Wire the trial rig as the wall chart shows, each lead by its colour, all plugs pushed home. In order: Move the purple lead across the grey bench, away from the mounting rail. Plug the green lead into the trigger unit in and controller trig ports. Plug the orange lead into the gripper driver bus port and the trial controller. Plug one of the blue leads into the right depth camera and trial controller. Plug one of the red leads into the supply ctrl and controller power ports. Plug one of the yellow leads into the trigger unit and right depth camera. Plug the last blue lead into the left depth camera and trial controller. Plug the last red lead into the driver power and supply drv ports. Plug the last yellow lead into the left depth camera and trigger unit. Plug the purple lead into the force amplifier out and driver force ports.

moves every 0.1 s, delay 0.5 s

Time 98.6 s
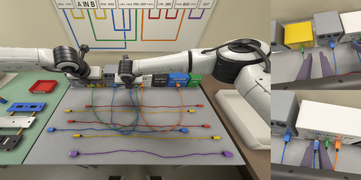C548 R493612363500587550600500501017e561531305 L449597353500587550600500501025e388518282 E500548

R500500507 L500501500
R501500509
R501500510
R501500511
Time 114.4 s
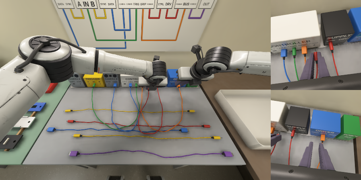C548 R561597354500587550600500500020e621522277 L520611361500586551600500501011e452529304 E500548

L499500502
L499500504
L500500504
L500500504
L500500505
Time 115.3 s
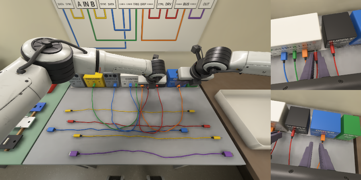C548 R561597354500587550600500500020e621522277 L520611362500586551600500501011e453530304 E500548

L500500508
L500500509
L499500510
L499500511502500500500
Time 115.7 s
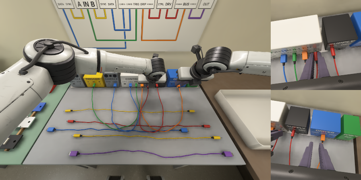C548 R561597354500587550600500500020e621522277 L520611365500586550600500500011e453531304 E500548

L499499511
L499499512
L499499514
L500500501501500500500
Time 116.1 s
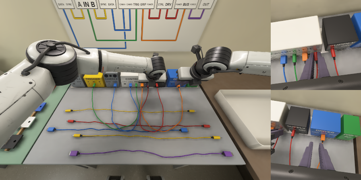C548 R561597354500587550600500500020e621523277 L520611366500587550600500501011e454531304 E500548

L500500501503500500500
hold
hold
hold
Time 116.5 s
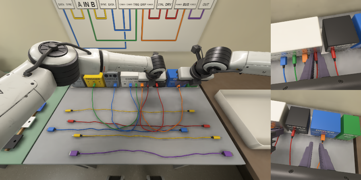C548 R561597354500586550600500500020e621523277 L520611367499587548600500501011e455532304 E500548

hold
L500499501501500499500
hold
L500499500501500500500
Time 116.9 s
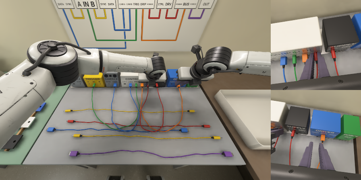C548 R561597354500587550600500500020e621522277 L520611366499587550600501501011e455531304 E500548

hold
hold
R500500498500502500505 L500499500500500500514
R501499496500504500500 L500497500500500500509
R502498492500506500500 L500489498
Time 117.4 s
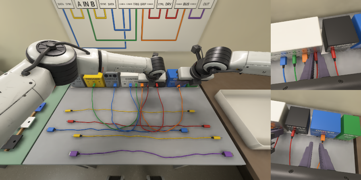C548 R561597354500587550600500500020e621522277 L520611366500586550600500501011e454531304 E500548

R502498489500508500500 L498479494
R503498486500511500500 L492472490500498500500
R504497483500514500500 L484470487500494500505
R504497482500515500500 L473479485500489500500
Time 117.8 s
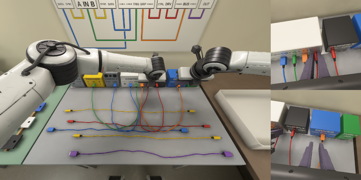C548 R561597353501587550600500498020e621522277 L520611366500586550600500501017e454531304 E500548

R504497482500515500500 L464490484500485500500
R504497482500515500500 L460496485499482500500
R504497481500515500500 L460496485499482501500
R504497481499515499500 L460496484499482501500
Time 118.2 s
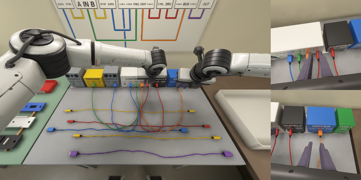C548 R563596348508587549599500484025e621522277 L517601363499586551600500503020e451526304 E500548

R504497482499515499500 L460496485499482500500
R504497482500514500500 L460497485499482500500
R504497482500514500500 L460497485499482501500
R504497482499515500500e493494506 L461496485499483501500
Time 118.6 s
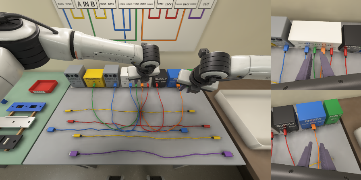C548 R565594340519586547592501462025e620521278 L502596356488586550597499526025e442519304 E500548

R503498483499514500500 L461495485499483500500
R503498486500511500500 L463496486499484500500
R503499489500509500500 L469496488500486500500
R502500493500506500500 L478497491500490501500
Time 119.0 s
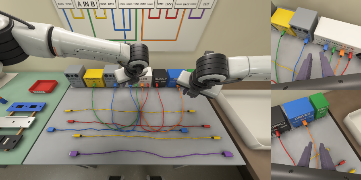C548 R566593331529586541582501442025e617520280 L485594349475586544586499551025e433516302 E500548

R500500496499503500500 L486499495499493501500
R500500497499502500500 L492499497
R501500498 L495499498500498500500
R500500499500501500500
